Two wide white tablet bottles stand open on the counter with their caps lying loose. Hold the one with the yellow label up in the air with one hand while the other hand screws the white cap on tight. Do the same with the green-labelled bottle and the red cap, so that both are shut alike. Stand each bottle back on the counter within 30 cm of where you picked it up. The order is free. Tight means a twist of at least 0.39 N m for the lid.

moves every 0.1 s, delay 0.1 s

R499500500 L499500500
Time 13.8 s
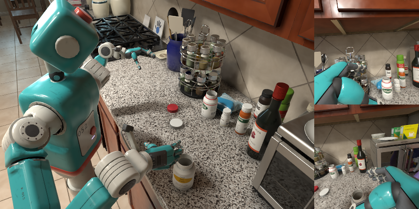C537 R504602344502551586600498499063t510492581i514569582m503570583r492570580l481569568e446619299 L490605456570552450429540442063t510508581i514431582m503430583r492430580l481431568e424636446

Rt500499500i500502500
Rt500495498i500507497m500504498r500502499
R498499500t500489494i500513493m500510495r500507496l500504498 L498499500
Rt499486491i500515490m500515491r500513492l499508494
Rt500488490i500512491r500514491l498513489
Rt500492493i500509492m500509492l499510491
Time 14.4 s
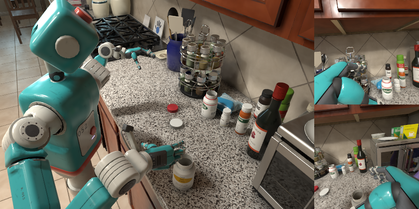C537 R503602344502551586600498499063t510483577i514579578m503579578r492576577l481571566e446619298 L490605456570552450429540442063t510508581i514431582m503430583r492430580l481431568e424635446

Ri500507493r500507495l499508491
Ri500505495
Rm500501499r500502498
hold
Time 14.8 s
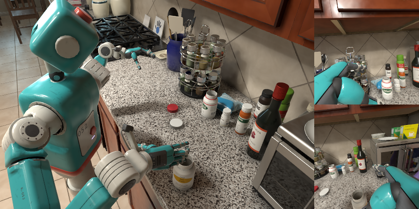C537 R503602344502551586600498499063t510475570i514587572m502587571r492588569l480582556e446619298 L490605456570552450429540442063t510508581i514431582m503430583r492430580l481431568e424635446

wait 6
Ri500501498
Ri500501498
Ri500501498
hold
hold
hold
hold
hold
R500513500503504499500t500501501i500497501m500498502r500498502l501498503 L509510493507504505500
R501528500506509498500t500504504i500493504m500495504r500495504l501496505 L519521485515509511500
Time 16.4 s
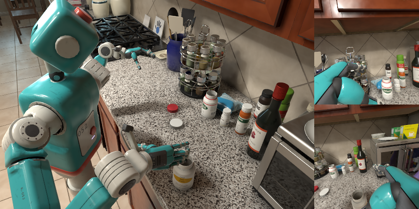C537 R503602344503551586600498498063t510475570i514588571m502588571r492588568l480583555e446619298 L491606456569553451429540442063t510508581i514431582m503430583r492430580l481431568e424635446

R502543500509514498500i500494504r500495504 L528531478521514517500
R502552500511517498500t500504503i501497501m500496504r500495504 L535538474525517520500
R502556500512518497500i501500499m500497503r500497502 L538542471527517521500
R502557500512518497500t500502501i500501498m500498502 L538543471527517521500
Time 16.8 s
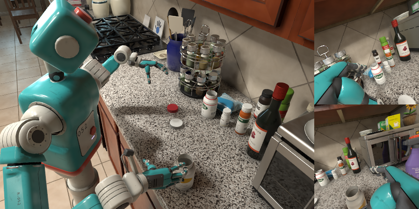C537 R505621344523538590597496477063t510479574i514579578m503583575r492582573l481579559e435630301 L503621447542582460410533472063t510508581i514431582m503430583r492430580l481431568e428632453

R502557501511517497500i500502497 L537543471525516520500
R503555503510515498500t500501501 L535544472523515518500
R506545509508513498500i500501498 L527543478520512515500
R509534514506510499500 L517541485516509511500
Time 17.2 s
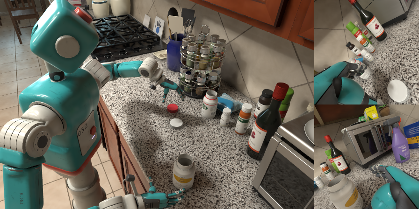C537 R508644345545522587589498454063t510481575i514580576m503581576r492581574l481579560e424642312 L518640435510599487401511502063t510508581i514431582m503430583r492430580l481431568e448621465

R509521516504506499500 L507533493510506507500
R507512514502503499500 L500524498505503504500
R503504508 L498513499502501502500
L498504499
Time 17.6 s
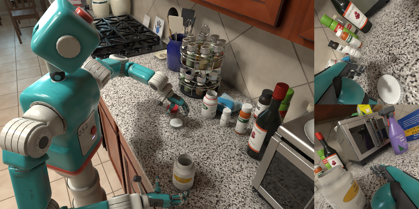C537 R512652351552517584585499447063t510481575i514580575m503581576r492581574l481579560e425647322 L521653433500600500401500510063t510508581i514431582m503430583r492430580l481431568e459615466

R499500499
hold
hold
hold
hold
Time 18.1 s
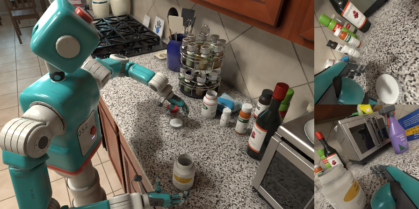C537 R512653351552518584585499447063t510481575i514580575m503581576r492581574l481579560e426648323 L521654433500600500401500510063t510508581i514431582m503430583r492430580l481431568e459615466

R498498499 L497498499
hold
R498499499
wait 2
R505499507501501500500t500504502i500495503m500495503r500495503l501496504 L499510500t500499500i500501500m500501500r500501500l500501500e503498500
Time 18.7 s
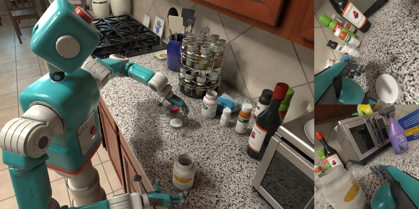C537 R512652351552518584585499447063t510481575i514580575m503581576r492581574l481579560e426648323 L521653433500600500401500510063t510508581i514431582m503430583r492430580l481431568e459615466

R511499514t500506503i500498501m500498500 L499520501500501499500e503500499
R514501519t501515506i500493503m500495501 L499524501
R514502521t500501501i500498501m500498501 L499522500l500501501
R512502520t500505502i500497501m500498501 L499518499
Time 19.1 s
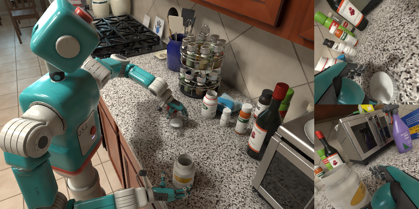C537 R516652356553517583584500446063t510487578i514577577m503578577r492577576l482575563e429650329 L521660434500600500401500511063t510506581i514432582m503431583r492431580l482433568e459615466

R509502516500500500500t501514503i500492503m500495502 L498512499
R506502511t500496498i500501500m500500501 L498506499l500499500
R504501508t500502500i500501500m500499500
Rt499489496i500505499m500502500
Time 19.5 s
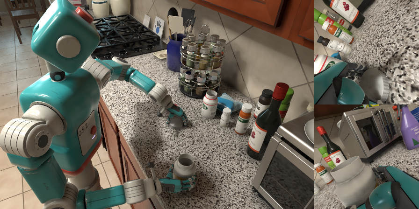C537 R521654363553517583584500447063t511496582i514571580m503574579r492576577l482575563e434650336 L521666433500600500401501511063t510507581i514432582m503431583r492431580l482433569e460618465

Rt500494498
R499500500i500501500
hold
hold
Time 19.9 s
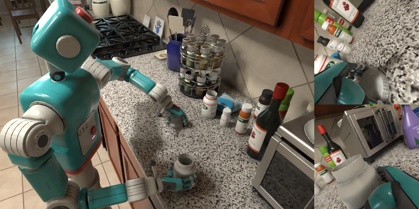C537 R521654365553517583584500446063t510487578i514576579m503576579r492576577l482575563e435650337 L521666433500600500401500511063t510507581i514432582m503431583r492431580l482433568e460618465

R498499499
hold
hold
hold
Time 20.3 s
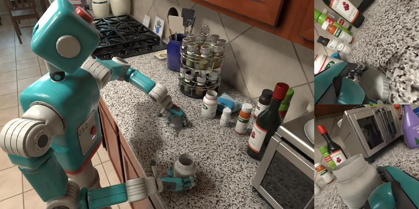C537 R521654365553517583584500447063t510486578i514575579m503576579r492576577l482575563e435650337 L521666433500600500401500511063t510507581i514432582m503431583r492431580l482433568e460618465

hold
hold
hold
hold
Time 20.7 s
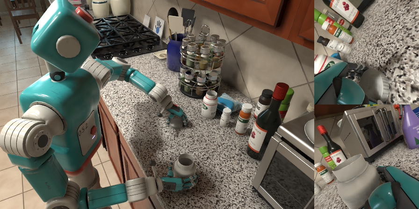C537 R521654365553517583584500447063t510486578i514575579m503576579r492576577l482575563e435650337 L521666433500600500401500511063t510507581i514432582m503431583r492431580l482433568e460618465

Rt500502501i500498501m500498501r500498501l500498502 Lt500498501i500501501m500502500r500502500l500502501
Rt500506503i500494503m500495503r500496503l500492506 Lt500492501i500507501m500505500r500505500l500504502
Lt500493501m500505500r500505500l500504502
Rt500505502i500494502m500495502r500496503l500494504 Lt500495500i500505500m500505500r500505500l500505502
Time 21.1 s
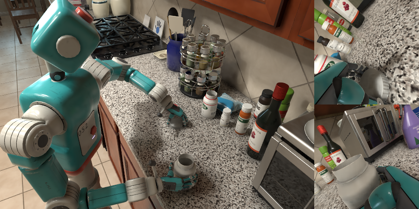C537 R521654365553517583584500446063t510490580i514571581m503572582r492574579l482569568e435650337 L521666433500600500401500511054t510501583i514437583m503435583r492435580l482437570e460618465

Rt500505502i500495502m500495501r500494501 Lt500497499i500503499m500505500r500505500l500505502
Rt500499500i500501500m500495501r500493501 Lt500497500i500504500m500505500r500505500
Ri500502499m500494500l500497502 Lt500501500i500505500m500505500r500505500l500506501
Rm500495500r500495500l500496502 Lt500495500i500502500m500501500r500505500l500503500
